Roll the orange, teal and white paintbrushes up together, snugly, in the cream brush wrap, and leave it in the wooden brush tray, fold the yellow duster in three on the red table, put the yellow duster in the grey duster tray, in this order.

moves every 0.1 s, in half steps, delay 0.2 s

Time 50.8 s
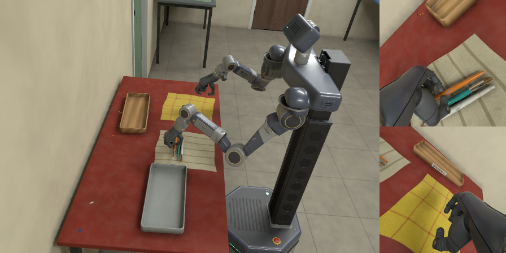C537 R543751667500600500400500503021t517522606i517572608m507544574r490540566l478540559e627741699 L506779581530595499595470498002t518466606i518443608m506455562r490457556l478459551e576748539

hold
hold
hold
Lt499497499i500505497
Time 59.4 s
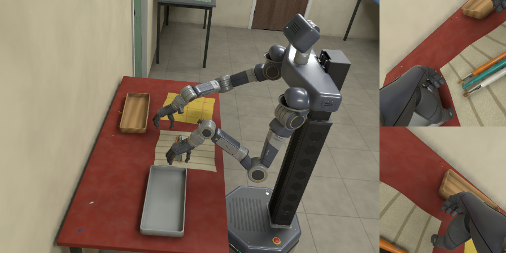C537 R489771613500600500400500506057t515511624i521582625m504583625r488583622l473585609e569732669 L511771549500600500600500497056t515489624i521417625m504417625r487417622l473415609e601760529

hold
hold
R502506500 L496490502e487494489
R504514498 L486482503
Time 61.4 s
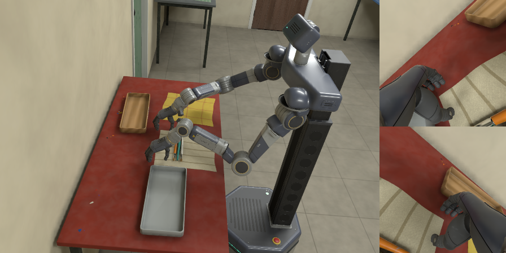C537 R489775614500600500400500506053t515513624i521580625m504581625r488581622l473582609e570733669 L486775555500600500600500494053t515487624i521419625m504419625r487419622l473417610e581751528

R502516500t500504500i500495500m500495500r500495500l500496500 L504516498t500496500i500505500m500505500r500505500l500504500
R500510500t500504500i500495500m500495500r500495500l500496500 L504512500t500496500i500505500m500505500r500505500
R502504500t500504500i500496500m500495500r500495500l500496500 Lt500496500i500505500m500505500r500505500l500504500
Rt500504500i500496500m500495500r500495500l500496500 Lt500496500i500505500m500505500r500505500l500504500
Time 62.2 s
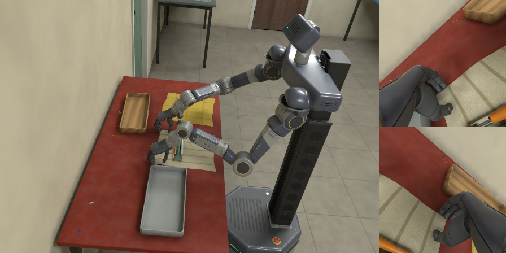C537 R489778613501600500400501506034t515521624i521571625m504568625r488569622l472572609e571734668 L487778555500600500600500494032t515478624i521430625m504432625r487432622l472427610e583752528

Rt500505500i500494500m500495500r500494500l500495500 Lt500495500i500506500m500505500r500505500l500505500
Rt500505500i500494500m500495500r500494500l500495500 L502504498500500498500t500495500i500506500m500505500r500505500l500505500
Rt500506500i500493500m500495500r500494500l500494500 Lt500495500i500507500m500505500r500505500l500506500
Rt500506500i500493500m500495500r500494500l500494500 Lt500495500i500507500m500505500r500505500l500506500
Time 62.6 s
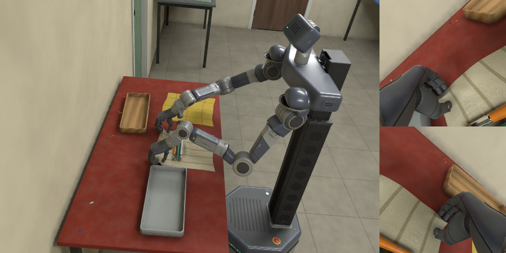C537 R489778613500600500400500506023t515526625i521566626m504562625r488561622l472566609e571734668 L487778555500600500600500494022t515474625i521436626m504439625r487438622l472433610e582752528

Rt499506500i500492499m500495500r500494500l500494500 Lt500495500i500508499m500505500r500505500l500506500
Rt499506500i500491499m500495500r500494500l500494500 Lt500494500i500509499m500505500r500505500l500506500
Rt500506500i500492499m500495500r500494500l500494500 Lt499494500i500508499m500505500r500506500l500506500
Rt500507500i500494500m500495500r500495499l501494500 Lt499494500i500506500m500505500r500506500l501506500
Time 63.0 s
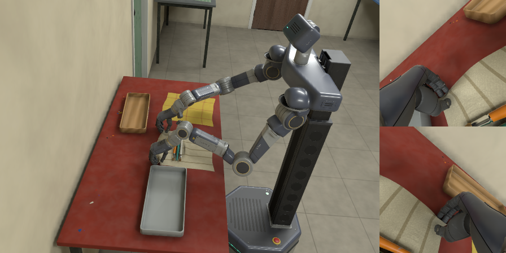C537 R489778613500600500400500506012t515532625i521561626m504556625r488554622l472559609e571734668 L486778555501600500600500494011t516469625i521442626m504444625r487443622l472439610e582752528

Rt500507500i500494500m500495500l501494500 Lt499493500i500506499m500505500r500506500l501506500
Rt500508499i500494499m500495500 Lt500493500m500505500l501506499
Rt500510499i500494499r500499500 Lt500492498m500502499
Rt500510497 Lt501481493i499510496m500505497
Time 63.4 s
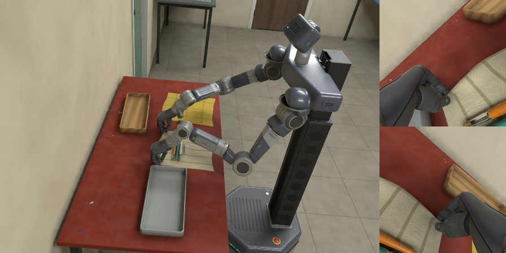C537 R489778613501600500400501506000t515537626i521552626m504550626r488548621l472551610e571734668 L487778555501600500600499494000t515464626i521449626m504450626r487451622l472448610e582752528

Rt501520493i499490496m500495497 Lt503472488i498515493m500508495
Rt503529488i498485494m501492496 Lt503469487i498517493m500509496
Rt503532486i498483493m501492495 L502504500
R502504502 L502502500
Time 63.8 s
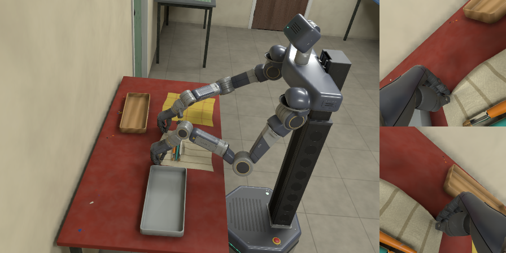C537 R489778613501600500400501506000t515538626i521550626m504549626r488547621l473549610e571734668 L487778555501600500600499494000t515462625i523450626m503452625r487453622l473451609e582752528

R504500502 L504498500500500502500
R510488501502500504500e501496510 L508486499500500504500
R514476501502500506500 L512474499500500506500
R512470501500500506500 L512472499
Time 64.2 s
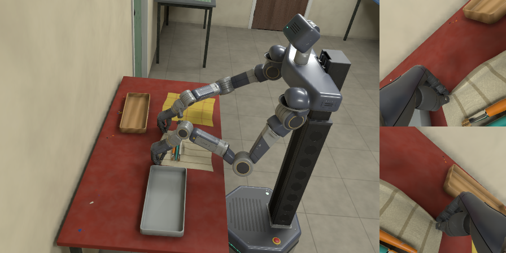C537 R490778613501600500400501506000t514538626i520550625m504549626r488547621l473549610e571734668 L487778555500600500600500494000t514461625i520449626m502452626r487453622l473451609e583752528

R510476499500500504500 L510478499500500504500
R506488500 L506486500
hold
hold
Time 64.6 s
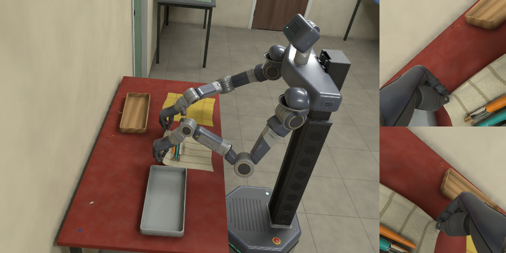C537 R492773613497600500400497506000t514538626i520550625m504549626r488547621l473549610e572734671 L489773555497600500600503494000t514461625i519449626m502452626r487453622l473451609e584753528

hold
hold
R512492499500500504500 L512492499500500502500
R526486498500500506500 L524486498502500506500
R544478497501500510500 L540480497501500512500
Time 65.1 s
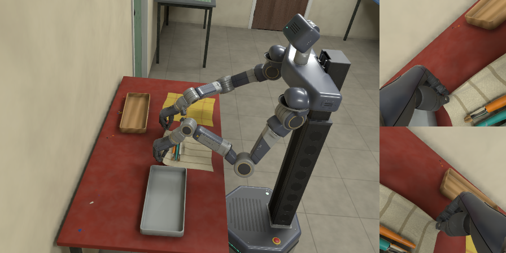C537 R491773613497600500400497506000t514538626i520550625m504549626r488547621l473549610e572734671 L489773555497600500600503494000t514461625i519449626m502452626r487453622l473451609e584753528

R560474496501500516500 L556476498501500516500
R570484497501500518500e545530523 L566486496501500518500
R574498497501500518500e551534521 L570500497501500518500
R570512497503500518500e557538514 L566512496501500516500
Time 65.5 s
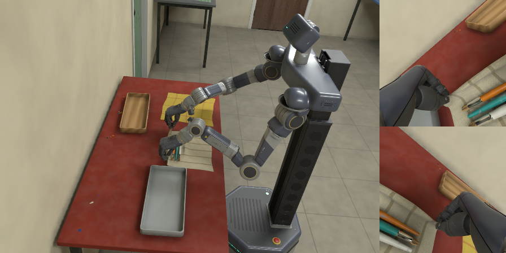C537 R500769613489599501401489506000t514538626i520550625m504549626r488547621l473549610e577738674 L497769555489599501599511494000t514461625i519449626m502452626r487453622l473451609e593758529

R564522496503500516500e558538508 L558520496501500516500
R552528495501500512500 L546524497501500512500
R538528496499500508500 L536526498499500508500
R526522498500500504500 L524522498500500506500
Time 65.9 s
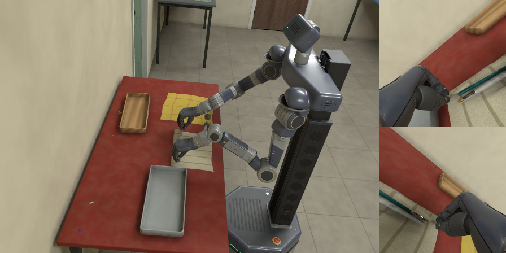C537 R515770612475597502403475506000t514538626i520550625m504549626r488547621l473549610e590746677 L511771554475597502597525494000t514461625i519449626m502452626r487453622l473451609e615764534

R516516499 L516516499
R508508499
hold
hold
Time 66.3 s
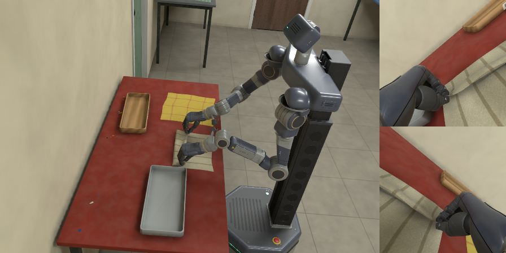C537 R521775612471596502405471506000t514538626i520550625m504549626r488547621l473549610e597750678 L516775553471596502595529494000t514461625i519449626m502452626r487453622l473451609e627764538

hold
R502498500500500502500t503526489i499488495m500495497r499503501l499502500 Lt504476489i500514494m502504497r500497500l499497501
Rt502505497i501506501m500511500r499511502l497514502 Lt502496497i502496500m501490500r500489501l496488503
Rt501481499i501523501m500526500r499529502l498528501 Lt501520500i502476501m501472501r498472502l498471502
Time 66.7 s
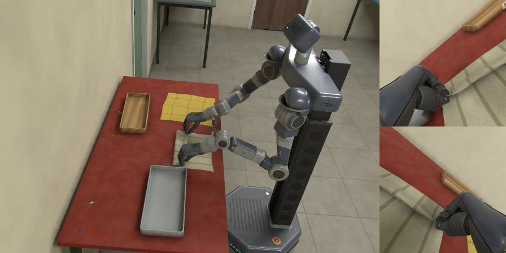C537 R521776611471596502405471506000t514538626i520550625m504549626r488547621l473549610e597750678 L516776553471596502595529494000t514461625i519449626m502452626r487453622l473451609e627764538

Rt501472499i501532500m500531501r500529501l500529500 Lt501529500i501473500m501468501r499473500l501470499
Rt500472499i500527498m500519499r501519499 Lt500529500i500478499m501478499r501482499l503479498
Rt500486499m500511499r501509498l502510498 Lt500514499i500487498m501489498r502490498l502490498
Rr501506498 Li500494499r501493499l501496499
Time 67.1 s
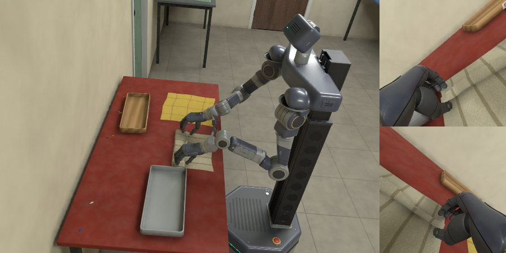C537 R521776611470595502405470506042t515519625i521574626m504576627r487576624l471578611e598750678 L516776553471596502595529494042t515481625i521425627m503423627r486426623l471421611e627764538

Ri500501500l501503499 Lm500498500
hold
hold
hold
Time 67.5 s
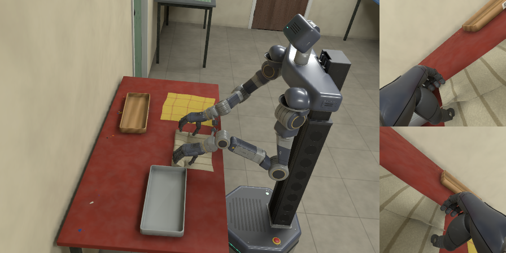C537 R521776611470595502405470506058t515511624i521583625m504583625r488583621l472585609e598750678 L516776553471596502595529494058t515490624i521417625m504417625r487417622l472415609e627764538

hold
L504500498
R506498500 L506498498
R514498501500500498500 L514496499
R524496500500500496500 L524496500500500496500
R536492496500498494500 L536494498500500494500
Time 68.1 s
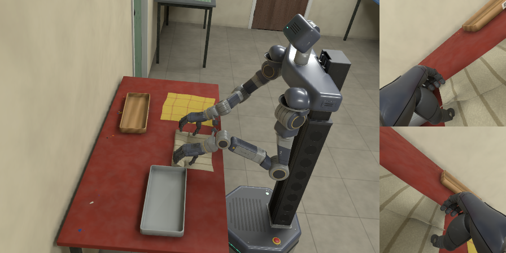C537 R522775612471596502405471506058t515511624i521583625m504583625r488583621l472585609e598750678 L517775553471596502595529494058t515490624i521417625m504417625r487417622l472415609e627764539

R546490497501500490500e506500502 L546490497499500492500
R558488496499500484500e504502498 L559488494499500484500
R569486494498500476500e505506492 L571488493500500476500
R572492495498500472500e505508486 L577492493498500472500
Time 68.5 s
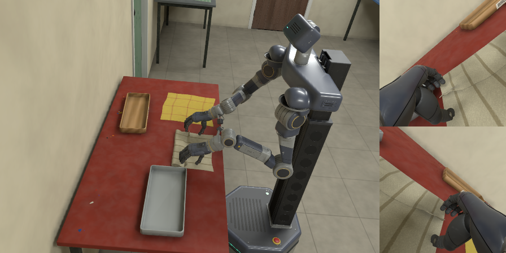C537 R530774611477597502403477506058t515511624i521583625m504583625r488583621l472585609e600751678 L526774553476597501597524494058t515490624i521417625m504417625r487417622l472415609e632764541

R571502495500500472500e509510487 L577502493498500470500
R560510496499500478500e511510491 L567508494498500476500
R542510497499500488500 L548510495499500488500
R524506498 L528508496
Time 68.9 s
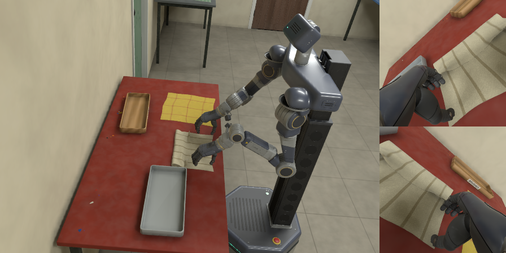C537 R546773610496600500400496506058t515511624i521583625m504583625r488583621l472585609e602753676 L543773551496600500600504494058t515490624i521417625m504417625r487417622l472415609e636763542

R510502499
hold
hold
hold
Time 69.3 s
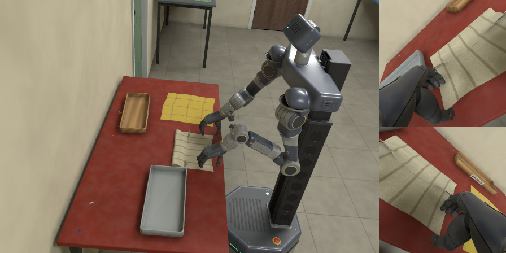C537 R551775610500600500400500506058t515511624i521583625m504583625r488583621l472585609e604754676 L548775551499600500600501494058t515490624i521417625m504417625r487417622l472415609e641762545

R500506500t500505500i500496500m500496500r500496500l500495500 L502506500t500495500i500505500m500504500r500504500l500505500
R500514500t500506500i500495500m500495500r500495500 L502514500t500494500m500505500r500505500
R500518500500498500500t500506500i500495500m500495500r500495500l500495500 L500518498t500494500i500505500m500505500r500505500l500505500
R500516500t500504500i500495500m500495500r500495500l500495500 L498516498t500496500i500505500m500505500r500505500l500505500
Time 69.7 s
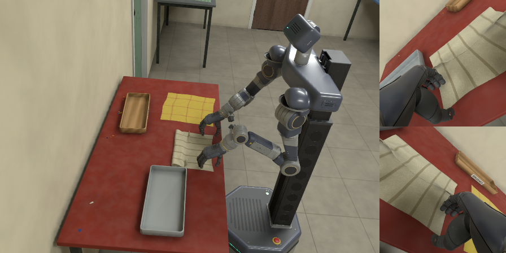C537 R551776609500600500400500506053t515513624i521581625m504581625r488581621l472582609e604754676 L548776551500600500600500494053t515487624i521420625m504419625r487419622l473418609e641762545

R500510500t500504500i500495500m500495500r500495500l500495500 L500510498500498500500t500496500i500505500m500505500r500505500l500505500
R500506500i500495500m500495500r500495500l500495500 L502504498t500496500i500505500m500505500r500505500l500505500
Rt500503500i500495500m500495500r500495500l500495500 L502504500i500504500m500505500r500505500l500505500
Rt500503500i500495500m500495500r500495500l500495500 Lt500497500i500504500m500505500r500505500l500505500
